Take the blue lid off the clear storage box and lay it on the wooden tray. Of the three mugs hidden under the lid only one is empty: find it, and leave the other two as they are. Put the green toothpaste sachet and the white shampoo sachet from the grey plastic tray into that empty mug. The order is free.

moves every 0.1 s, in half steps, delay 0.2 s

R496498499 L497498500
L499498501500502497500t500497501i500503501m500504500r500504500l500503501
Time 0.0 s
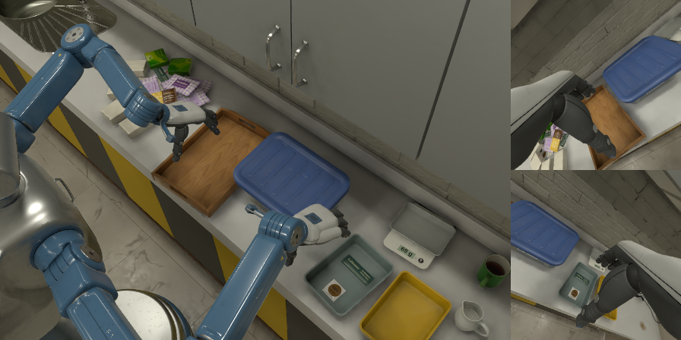C554 R514809410500600500575500567136t521485675i530648677m506649678r482650673l460647646e431752296 L427815508499600500426499433137t521515675i530352677m506351678r482350673l460353646e335765576

L500500503500506497500t500493501i500507501m500507500r500507500l500505503
R496496501 L503504508500510494500t500490501i500510501m500510500r500510500l500507504
L507506513500516489500t500490500i500510500m500510500r500510500
L513510516500524483500t500490500i500509500m500510500r500510500l501506503
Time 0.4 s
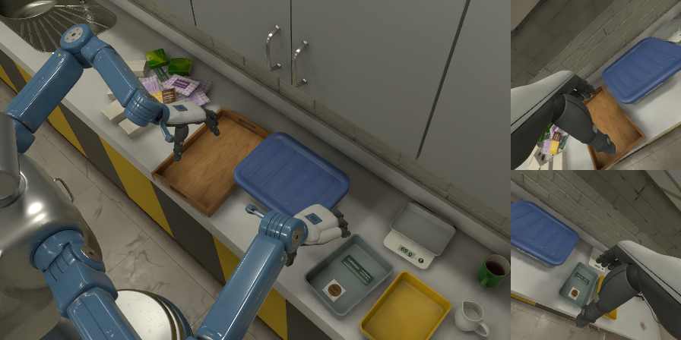C554 R514809410500600500574500567136t521485675i530648677m506649678r482650673l460647646e431752296 L428815508501600500423501436128t522508677i530360678m506358678r482358673l460358649e333767578

L517512520499530479500t500490500i500509500m500510500r500510500l501506503
L520514523499532479500t500490500i500510500m500511500r500510500l500508503
L520514523497532477500t500490500i500510500m500511500r500511500l500508503
L521514521497532477500t500489500i500510500m500511500r500511500l500507502e441552528
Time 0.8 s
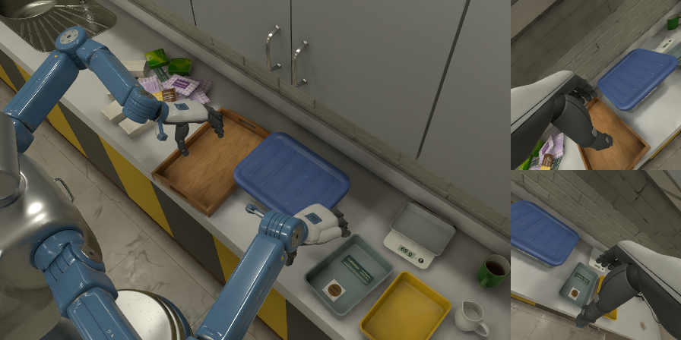C554 R514809411500600500574500567136t521485675i530648677m506649678r482650673l460647646e432752296 L433818512513599499413511452101t522495677i530373678m506372678r482371673l461367653e324774584

L521516524499532476500t500489500i500510500m500510500r500511500l500508501e436552527
L521516524499532476500t500490500i500511500m500510500r500510500l500509501e441554523
L521516524496532476500t500490500i500511500m500510500r500510500l500509500e442558518
L523514525496532476500t500491500i500505500m500505500r500505500l500509500e446552514
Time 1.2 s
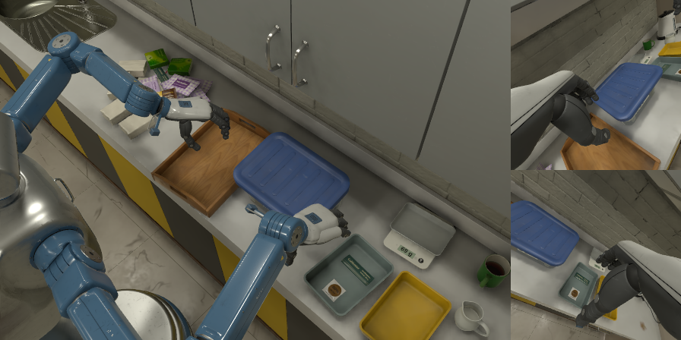C554 R514809411500600500574500567136t521485675i530648677m506649678r482650673l460647646e432752296 L439822516527596494406524474074t522481677i530386678m506386678r482386673l461379655e311784589

L521516527499532476500t500498500i500505500m500505500r500505500l500510500e448550513
L523514525499532476500t500498500m500504500r500504500l500505500e458538508
L521518524497532477500t500501500i500502500m499500500r500503500l500504500
L523516525496532476500t500493499i500504499m500501499
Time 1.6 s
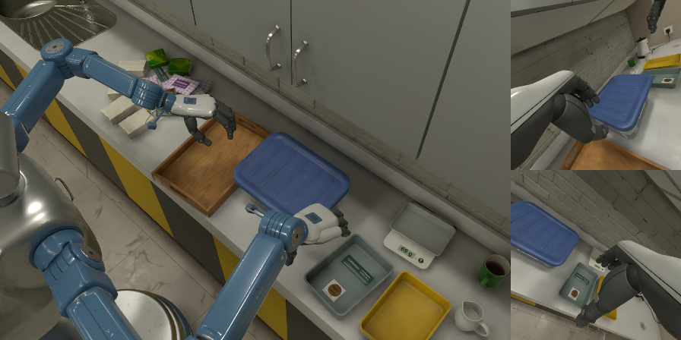C554 R514809411500600500574500567136t521485675i530648677m506649678r482650673l460647646e432752296 L445825521539591485408539497060t522475677i530394678m506394678r482393673l461390655e301792592

L523516525496532476500t500499500i500501500m500501500l500501500
L520514523497528480500t500499500i500501500m500501500e496478501
L514508517497520486500t500494499i500503499m500502500e504456501
L510502513497514489500t500499500i500499500m500501500e508464500
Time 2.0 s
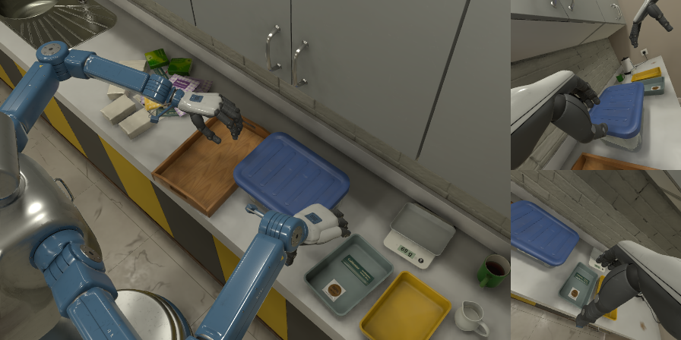C554 R514809411500600500574500567136t521485675i530648677m506649678r482650673l460647646e431752296 L451829525547584474416552517055t522472676i530396678m506395678r482394673l461392655e297792593

L508504511499510490500t500501500e510494499
L510502513500510492500e511528497
L510508513500512492500e514568494
L511508514499514490500e513598490
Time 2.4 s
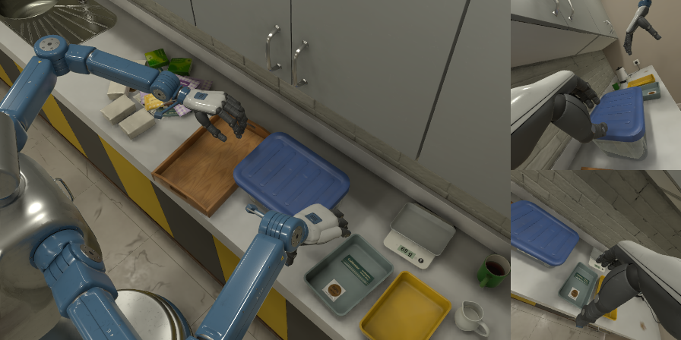C554 R514809410500600500574500567136t521485675i530648677m506649678r482650673l460647646e431752296 L454830527550581469422557525054t522471676i530395678m506396678r482394673l461392655e297789593

L513510516500516489500e516608484
L516508516499518487500e524614476
L523512520499522484500e538622465
L530520527499526482500e552622453
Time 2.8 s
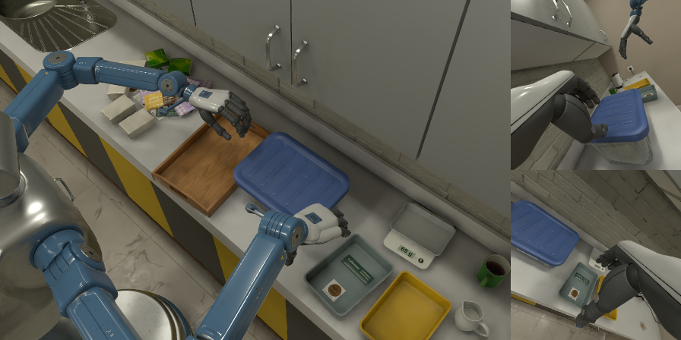C554 R514809411500600500574500567136t521485675i530648677m506649678r482650673l460647646e432752296 L458832530551577462430563534055t521471676i530395678m506396678r482394673l461392655e300809590

L533522530499526482500
R496498499 L530522527499524484500
L523514520499518487500
L514508511500512492500
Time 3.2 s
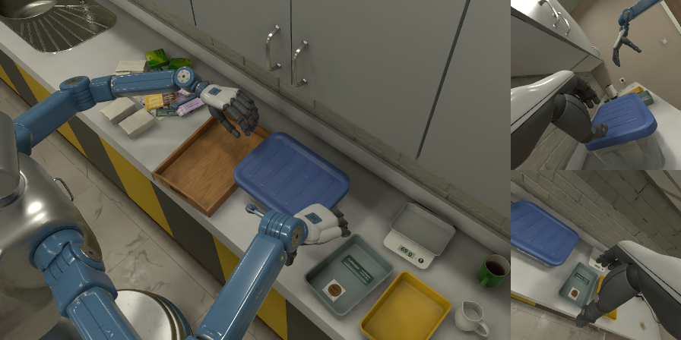C554 R514809411500600500574500567136t521485675i530648677m506649678r482650673l460647646e431752296 L464836535552570452446571545055t522471676i530395678m506396678r482394673l461392655e310830581

L504502504
hold
R494496500 L496498501
hold
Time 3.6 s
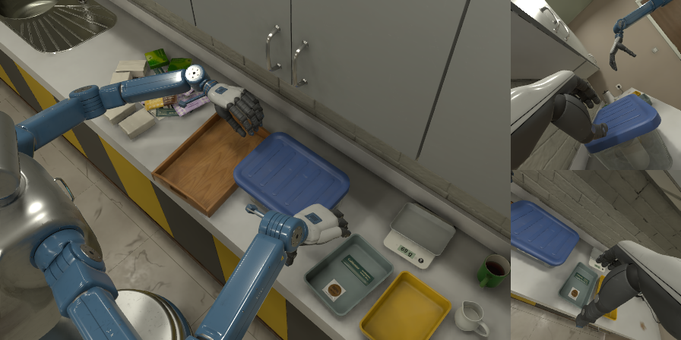C554 R514809410500600500574500567136t521485675i530648677m506649678r482650673l460647646e431752296 L467837536552568449451573547055t522471676i530395678m506396678r482394673l461392655e315833578

hold
hold
hold
L496494501
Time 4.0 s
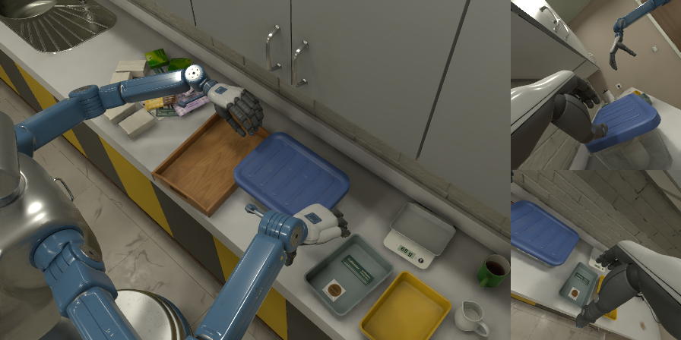C554 R514809411500600500575500567136t521485675i530648677m506649678r482650673l460647646e431752296 L467837537552568449451573547055t522471676i530395678m506396678r482394673l461392655e315833578

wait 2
R496498499
hold
L496500499
L496506499
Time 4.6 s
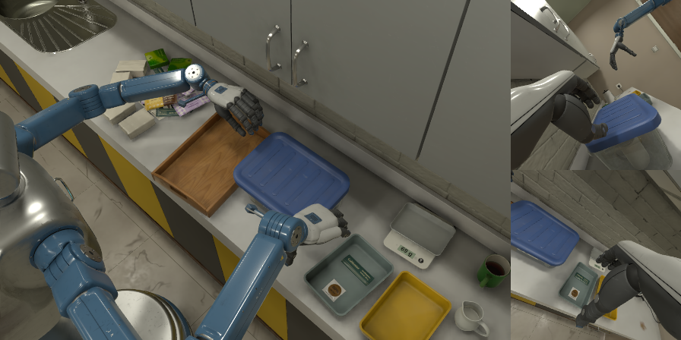C554 R514809411500600500574500567136t521485675i530648677m506649678r482650673l460647646e431752296 L467837537552568449451573547055t522471676i530395678m506396678r482394673l461392655e315833578

L499514499
L501528496
L503542494e514520486
L506556492e514526483
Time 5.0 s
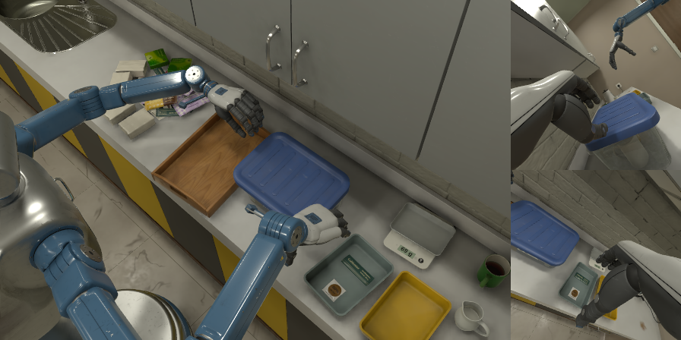C554 R514809410500600500574500567136t521485675i530648677m506649678r482650673l460647646e431752296 L467840536552568449451573548055t522471676i530395678m506396678r482394673l461392655e315835577

L507560490e516530479
L507560487e518532476
L508550489e520524477
L511536486
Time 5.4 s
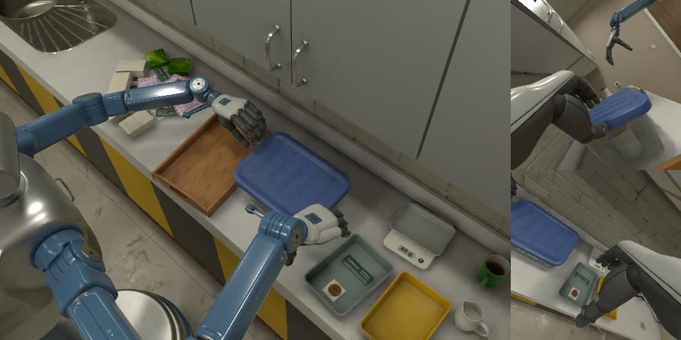C554 R514809411500600500574500567136t521485675i530648677m506649678r482650673l460647646e431752296 L469853534552568449451573547055t522471676i530395678m506396678r482394673l461392655e317841573

L513522482
L513510484
L510500487
L506496492
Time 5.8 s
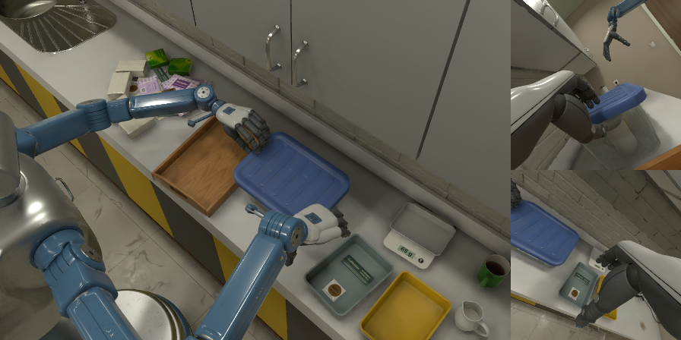C554 R514809410500600500574500567136t521485675i530648677m506649678r482650673l460647646e431752296 L472859531552568449451573547055t522471676i530395678m506396678r482394673l461392655e320844570

L501494496
L499486499
L497476497
L496468499t500498500
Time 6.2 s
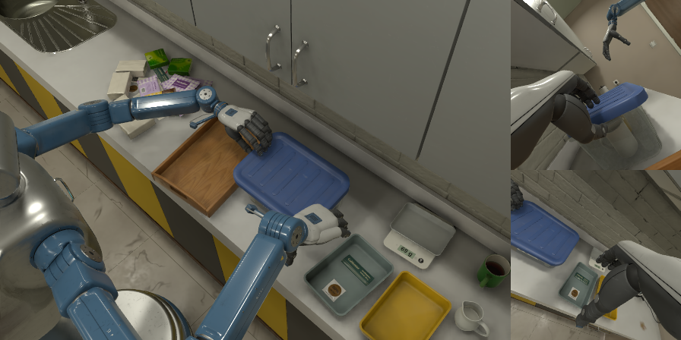C554 R514809411500600500574500567136t521485675i530648677m506649678r482650673l460647646e431752296 L473858530552568449451573547057t521473676i530395678m506396678r482394673l461392655e321843570

L497464500
R496496499 L499464499t500494500e514480506
L504472496t500494500e517482503
L514480494t500492500
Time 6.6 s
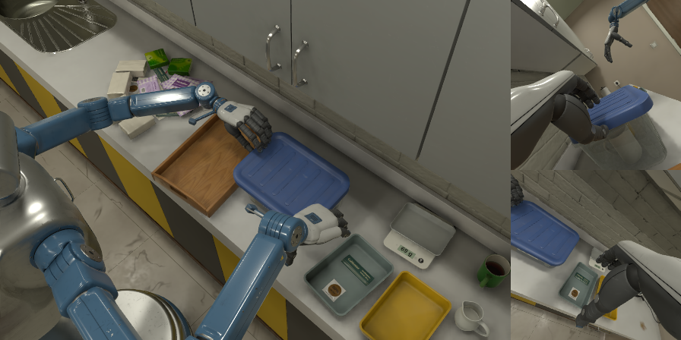C554 R514809411500600500574500567136t521485675i530648677m506649678r482650673l460647646e431752296 L473852530552568449451573548060t521476677i530395678m506396678r482394673l461392655e321840571

L523488492t500490499
L524494490t500487499
L518498490t500486498
Lt500485498
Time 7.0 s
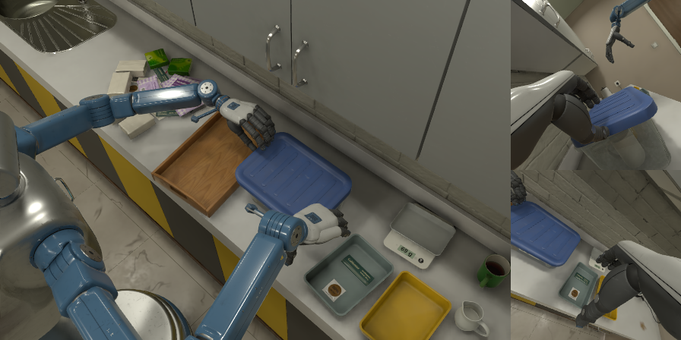C554 R514809411500600500574500567136t521485675i530648677m506649678r482650673l460647646e431752296 L477851529552569449451573548061t521478677i530395678m506396678r482394673l461392655e325838570

Lt501486498
Lt501488498
Lt501490499
hold
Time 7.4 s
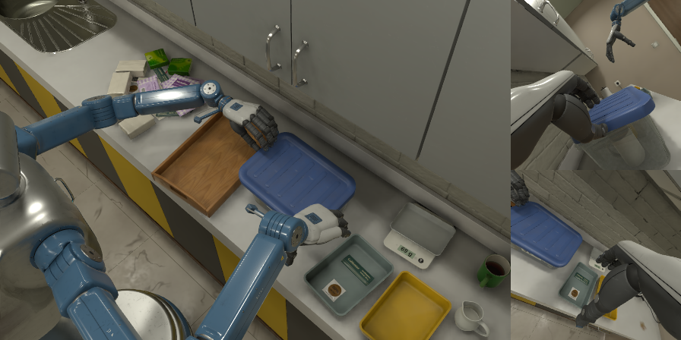C554 R514809411500600500574500567136t521485675i530648677m506649678r482650673l460647646e431752296 L479850529552569449451573548054t521470676i530395678m506396678r482394673l461392655e326838570

Lt501495500
L497500500t500503500
Lt500506500
R494496500 Lt500507501
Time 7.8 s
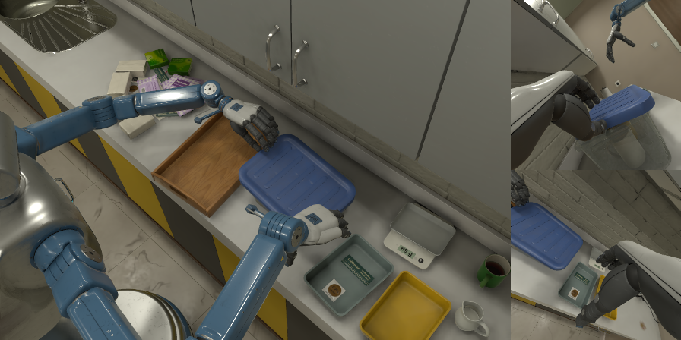C554 R514809410500600500575500567136t521485675i530648677m506649678r482650673l460647646e431752296 L479850528552568449451573548047t522464676i530395678m506396678r482394673l461392655e326838570

L496498499t500505501
L499496496t500503501
L500496494500502500500
L501496493t500501500
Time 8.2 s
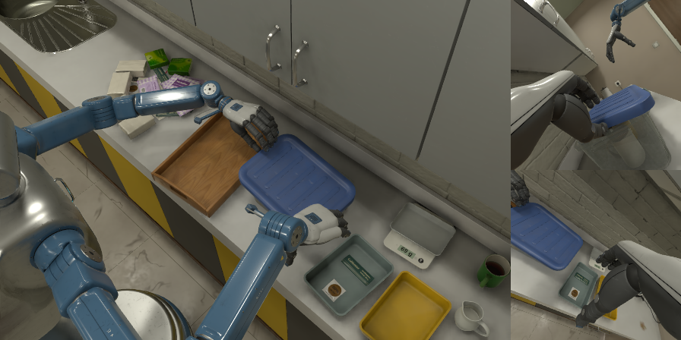C554 R514809410500600500574500567136t521485675i530648677m506649678r482650673l460647646e431752296 L479850528552568449451573547054t521471677i530395678m506396678r482394673l461392655e326839569

L503494489
L504494487
L504494487
L504494487
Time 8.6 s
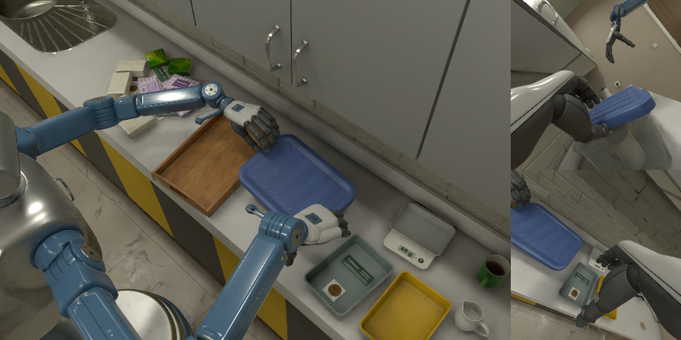C554 R514809410500600500574500567136t521485675i530648677m506649678r482650673l460647646e431752296 L480850526552568449451573548056t521473677i530395678m506396678r482394673l461392655e328838569

L501494490t500498500
R496498501 L500496494
hold
Lt500498499
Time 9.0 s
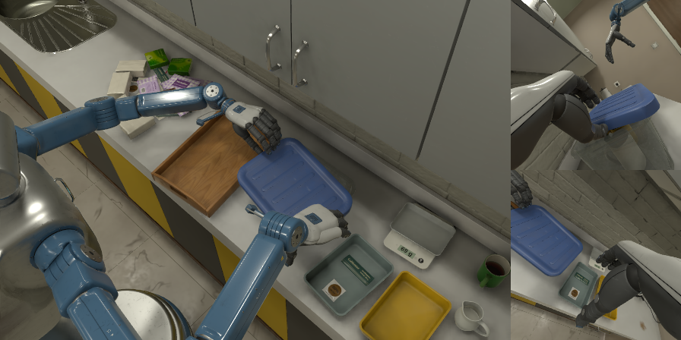C554 R514809410500600500575500567136t521485675i530648677m506649678r482650673l460647646e431752296 L481850524552569449451573548056t521472677i530395678m506396678r482394673l461392655e329838568

R496496499
hold
L496496499t500500501
hold
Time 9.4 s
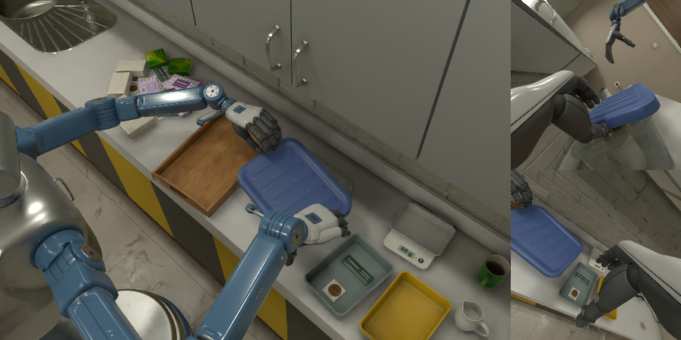C554 R514809410500600500574500567136t521485675i530648677m506649678r482650673l460647646e431752296 L481850524552568449451573548054t521471676i530395678m506396678r482394673l461392655e329838568

Lt500501500
hold
hold
hold
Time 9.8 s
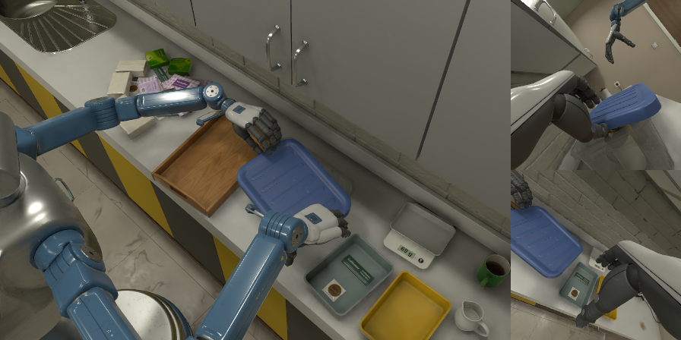C554 R514809410500600500574500567136t521485675i530648677m506649678r482650673l460647646e431752296 L481850524552568449451573548056t521472676i530395678m506396678r482394673l461392655e329838568

L499498499
L501500496
L504504493t500499500
L507508487e517500489
L511512483e520502486
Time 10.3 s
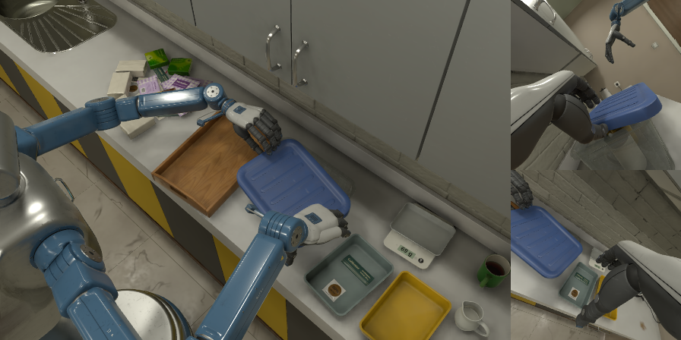C554 R514809411500600500574500567136t521485675i530648677m506649678r482650673l460647646e431752296 L482850523552568449451573548056t521472676i530395678m506396678r482394673l461392655e330839568

L516514479e524506482
L516516479e524510479
L516514479e524508479
L516512479e524506479
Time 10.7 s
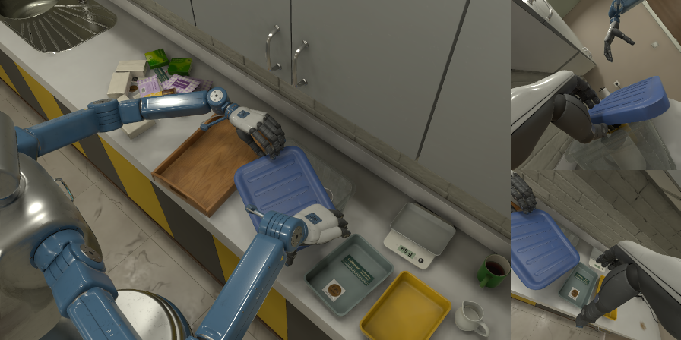C554 R514809410500600500574500567136t521485675i530648677m506649678r482650673l460647646e431752296 L485853519552568448451573548055t521472676i530395678m506396678r482394673l461392655e333839565

L514514480
L514514480
L514514480
L513512482t500502500
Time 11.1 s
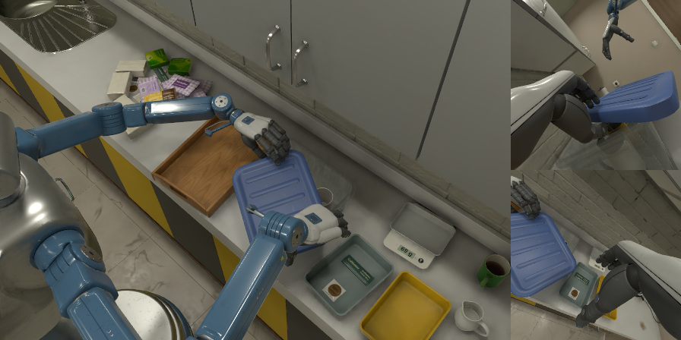C554 R514809410500600500574500567136t521485675i530648677m506649678r482650673l460647646e431752296 L489857515552568449451573548054t521470676i530395678m506396678r482394673l461392655e337841562

L508510486t500501500
L504506490
L501502493
L500500497
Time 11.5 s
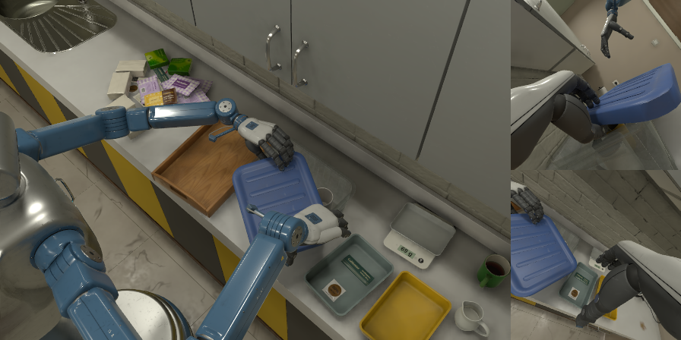C554 R514809411500600500574500567136t521485675i530648677m506649678r482650673l460647646e431752296 L492859512552568448451573548056t521472676i530395678m506395678r482394673l461392655e339842559

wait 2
Lt500500501m500500501
Li500502500r500502500l500502500
Li500505500r500505500l500505500
L497498500499500499500i500505500m500500499l500505500
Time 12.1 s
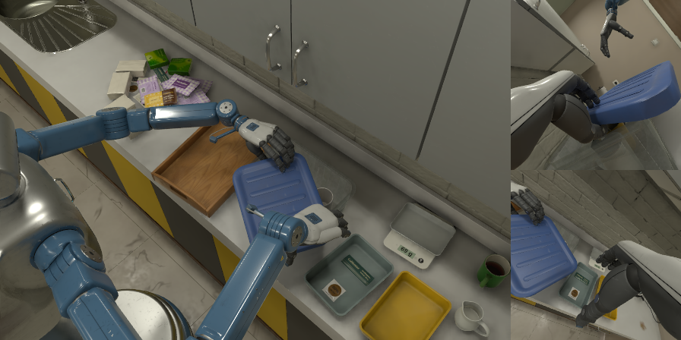C554 R514809410500600500574500567136t521485675i530648677m506649678r482650673l460647646e431752296 L492859512552568449451573548056t521473677i530396678m506395679r482395673l461392655e340842558

L497496500t500500499i500505500r500505500l500505500
L494496500499500496500t500498500i500501500m500501500r499500500l500504500
L494494500497500494500t501485497i500506498m500504499r500501500
L496496501496500496500t502473494i500512497m500508498r500503499
